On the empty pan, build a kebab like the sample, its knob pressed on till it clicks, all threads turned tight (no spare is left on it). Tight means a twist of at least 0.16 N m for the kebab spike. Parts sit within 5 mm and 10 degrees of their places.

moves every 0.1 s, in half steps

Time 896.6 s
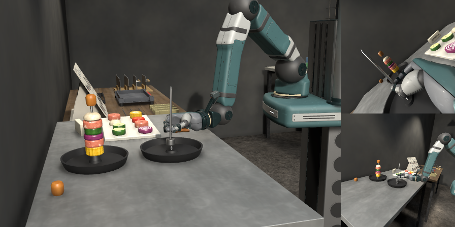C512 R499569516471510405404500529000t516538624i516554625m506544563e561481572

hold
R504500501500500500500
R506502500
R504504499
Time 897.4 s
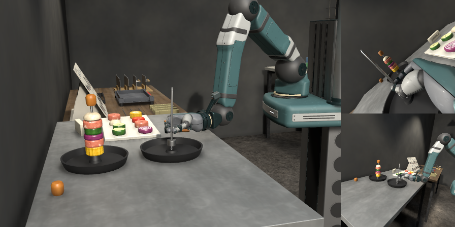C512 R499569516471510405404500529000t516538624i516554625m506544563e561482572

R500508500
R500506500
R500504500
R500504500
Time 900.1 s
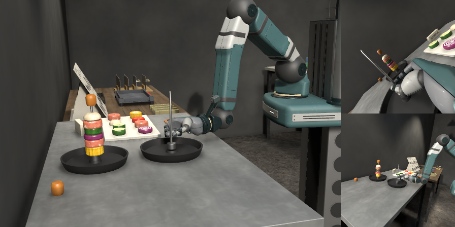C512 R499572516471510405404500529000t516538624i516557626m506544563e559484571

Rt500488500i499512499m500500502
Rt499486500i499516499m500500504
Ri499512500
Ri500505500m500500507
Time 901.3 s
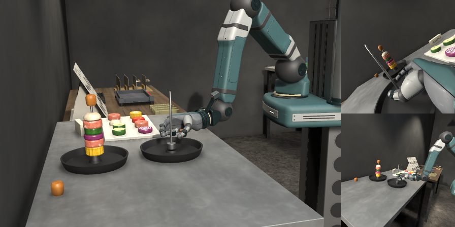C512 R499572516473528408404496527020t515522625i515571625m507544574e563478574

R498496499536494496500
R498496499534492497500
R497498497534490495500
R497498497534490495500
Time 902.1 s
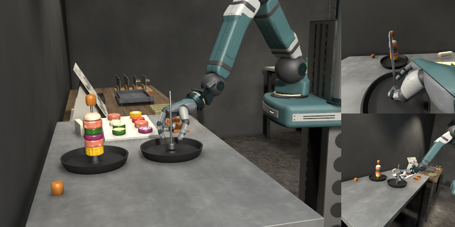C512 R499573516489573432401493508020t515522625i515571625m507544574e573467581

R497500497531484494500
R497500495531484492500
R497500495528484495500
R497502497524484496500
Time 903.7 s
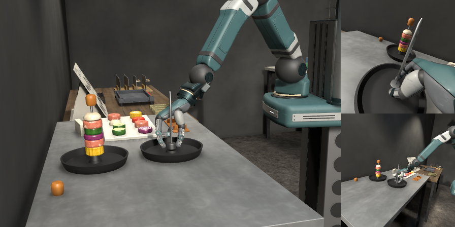C512 R498579516505591458401500488014t515527625i515568625m507544574e572468580

Ri500495500
Ri500494500
Rt500504499i500497499
Rt501509498i501494498m500500499
Rt501513497i502491497m500500497
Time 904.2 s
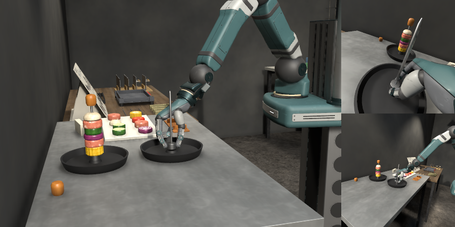C512 R498579516505591458401500488011t515528625i515564625m507544574e572468580

Rt501513497i502490497
Ri501490497m500500497
Rm500500497
Rm500500497
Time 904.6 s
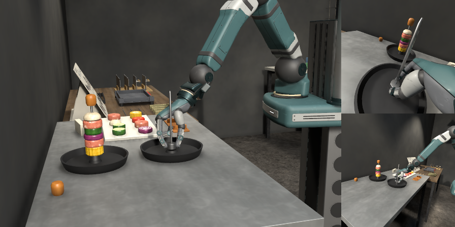C512 R498579516505591458401500488010t515528625i515563625m507544570e572468580

Rm500500497
hold
Rm500500497
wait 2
Rm500500497
hold
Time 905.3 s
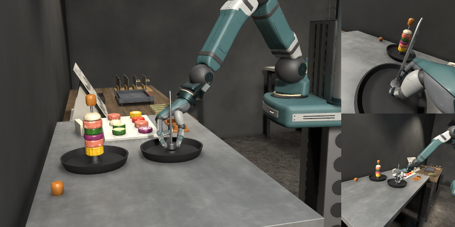C512 R498579516505591458401500488010t515528625i515563625m507544565e572468580

hold
Rm500501499
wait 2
Rt501509498m500500501
Rt500499500i500501500m500499502
Rt499495500i500505500m500499503
Rt495496500i504504500m500500503
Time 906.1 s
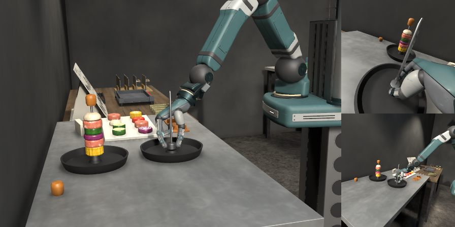C512 R498579516505591458401500488013t515526625i515565625m507544565e572468580

Rt489500500i510501500
Rt486505500i514496500m500500502
Rt487507500i512493500m500500502
Rt495509500i506492500
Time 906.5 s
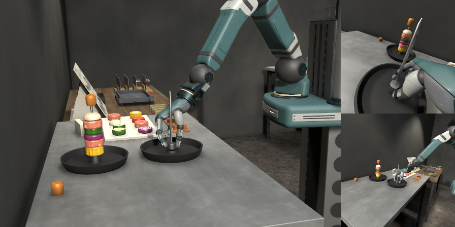C512 R498579516505591458401500488011t501528625i529564625m507544567e572468580

Rt503511499i498490498
Rt510513499i494488497m500500501
Rt511508499i494490497
Ri494491497m500500501
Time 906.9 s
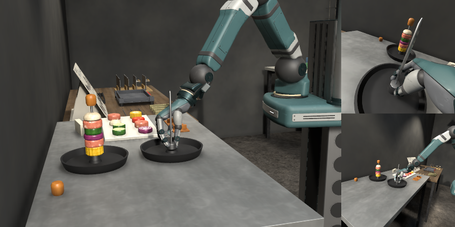C512 R498579516505591458401500488003t502534625i529559625m507544569e572468580

Rt510507499
Rt511508498i494492496
Rt512509498i494492496
Rt512509497i494491496m500500501
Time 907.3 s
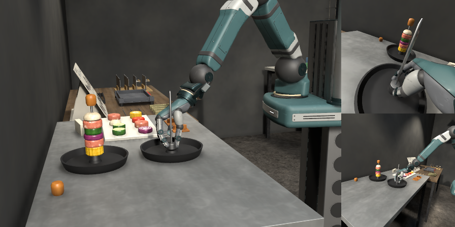C512 R498579516505591458401500488007t506531625i525561625m507544569e572468580

Rt511510497i494491496
Rt510511497i494490497
Rt509512497
Rt504500500i496501500
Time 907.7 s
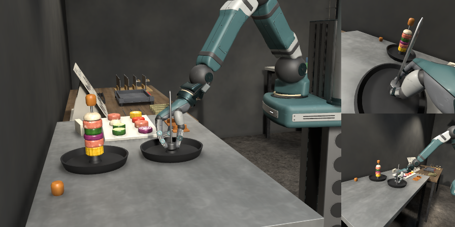C512 R498579516505591458401500488010t513529625i517563625m507544570e572468580

Rt502497500i498504500
Rt501495500i499505500
Rt499497500i503504500
Rt492499500i508501500
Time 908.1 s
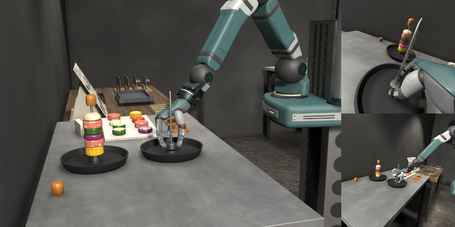C512 R498579516505591458401500488016t515525625i515567625m507544570e572468580

Rt487504500i513497500
Rt485507500i513493500
Rt491508499i508492499
Rt500510499i501491498
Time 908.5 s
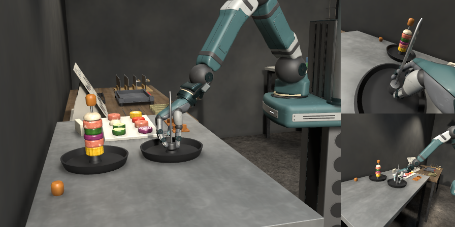C512 R498579516505591458401500488008t499530625i530562625m507544570e572468580

Rt508512499i495489497
Rt510512499i494488497
Rt510507500i494491498
Rt510507499
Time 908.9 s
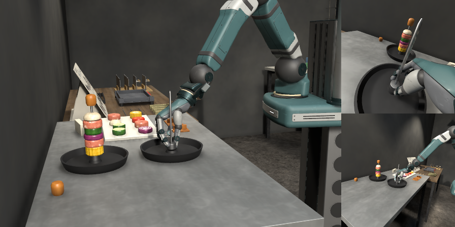C512 R498579516505591458401500488002t502534625i529558625m507544570e572468580

Rt511507499i494492497
Rt512507498i494492496
Rt512508498i493492496
Rt512509497i493491496
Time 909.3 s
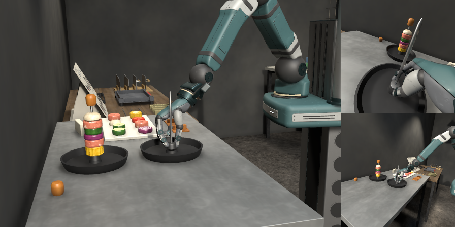C512 R498579516505591458401500488007t506531625i524561626m507544570e572468580

Rt512511497i494490496
hold
Rt509512497i498490497
Rt504498500i498502500
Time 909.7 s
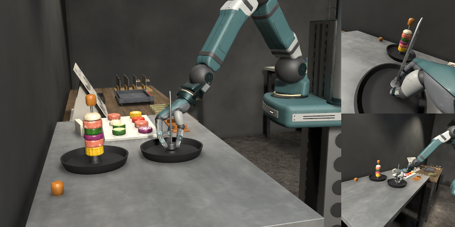C512 R498579516505591458401500488010t513529625i517562625m507544570e572468580

Rt502495499i498505500
Ri500505500
Rt495498500i505503500
Rt488502500i511499500
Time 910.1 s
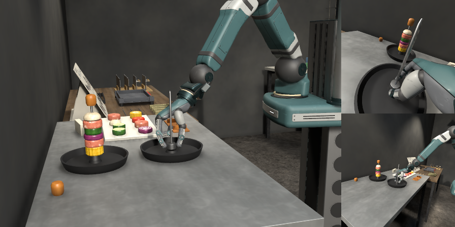C512 R498579516505591458401500488016t514524624i517567625m507544570e572468580

Rt485506500i514495500
Rt488508500i511493500
Rt496509500i504492499
Rt505511499i497489498
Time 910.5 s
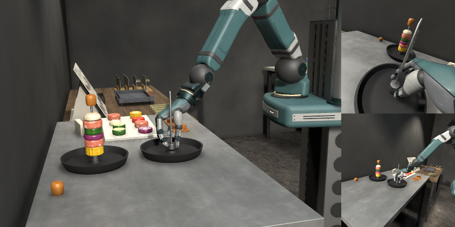C512 R498579516505591458401500488006t499531625i531561625m507544570e572468580

Rt510512499i494488497
Rt511507500i494491498
hold
Rt510507499i494492497
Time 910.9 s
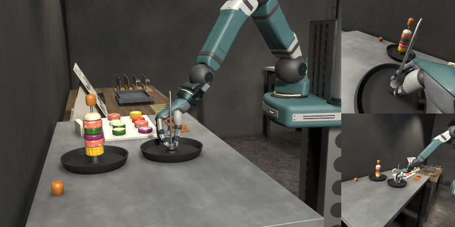C512 R498579516505591458401500488003t502533625i528559626m507544570e572468580

Rt511507498i494491496
Rt512508498i494491496
Rt513509497i494491496
Rt512510497i494491496
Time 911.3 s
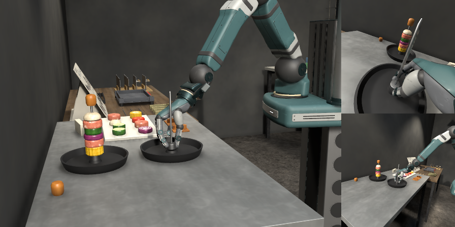C512 R498579516505591458401500488007t506530625i523562626m507544570e572468580

Rt512511497i495490496
Ri496490496
Rt505499500i497501500
Rt503496500i498504500
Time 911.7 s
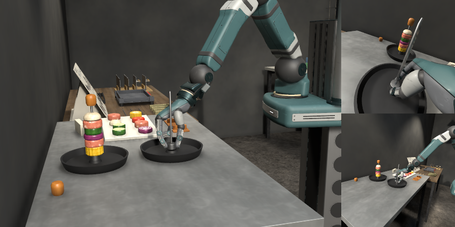C512 R498579516505591458401500488010t513528625i516563625m507544570e572468580

Rt502495499i500505500
Rt497497500i503504500
Rt491500500i509501500
Rt486505500i513496500
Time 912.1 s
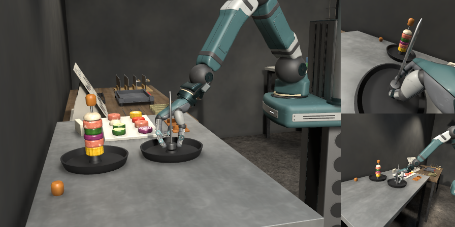C512 R498579516505591458401500488017t512524625i519568625m507544570e572468580

Rt486508500i513493500
Rt493508500i507492500
Rt502510500i500491499
Rt509512499i494488497
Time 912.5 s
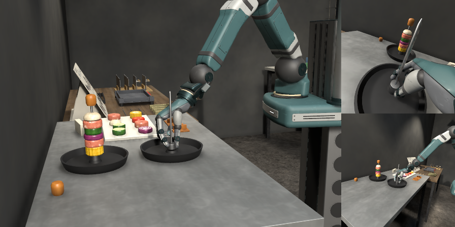C512 R498579516505591458401500488004t500533625i531559625m507544570e572468580

Rt509512498i493488496
Rt510507499i494491497
Rt510507499i494492497
Rt511507499
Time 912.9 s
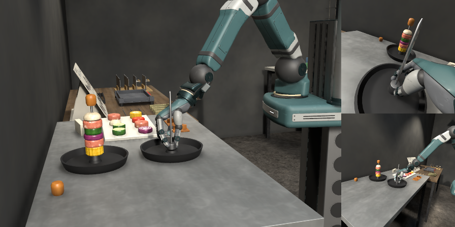C512 R498579516505591458401500488004t502533625i527559626m507544570e572468580

Rt512508498i494492496
Rt512509497i494492496
Rt512510497i493491496
Rt511511497
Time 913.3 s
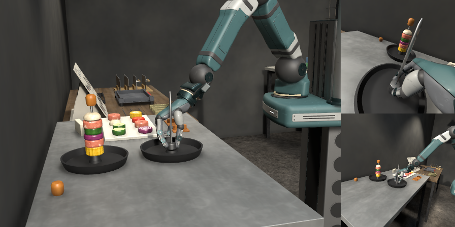C512 R498579516505591458401500488009t509530625i521562625m507544570e572468580

Rt510512497i496489497
hold
Rt503498500i498503500
Rt502495500i499506500
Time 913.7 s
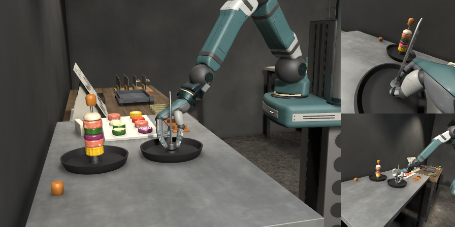C512 R498579516505591458401500488010t514528625i516563625m507544570e572468580

Rt500495500i501505500
R500500500t494498500i506502500
Rt488503500i512498500
Rt485507500i514494500
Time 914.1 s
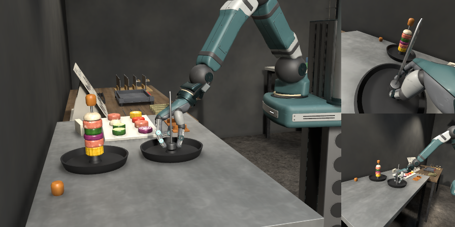C512 R498579516505591458401500488016t509525625i522567626m507544570e572468580

Rt490508499i510493499
Rt498509499i502491499
Rt506511499i495489498
Rt509512499i493488497
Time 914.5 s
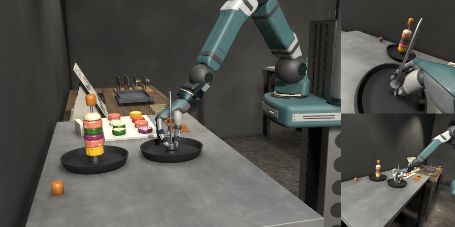C512 R498579516505591458401500488003t501533625i530558625m507544570e572468580

Rt510508500i494491498
Rt510507499i495492497
Rt511507499i495492497
Rt511508498i494492496
